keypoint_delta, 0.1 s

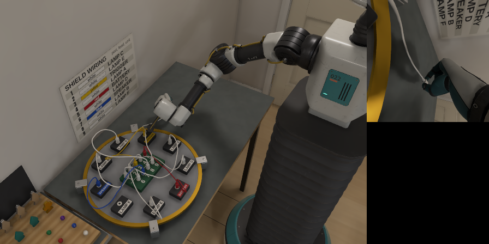R -55 1106 1126, 49 77 41, -64 0 77, 1, tips 15 35 124, 16 56 125, 6 45 63, -10 42 56, -22 41 51. Base. Camera 1142, 0 72 69, 100 0 0

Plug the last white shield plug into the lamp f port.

R490461498497502501503502494t502512496i502488495m500500500r500502499l500500500 B500500500
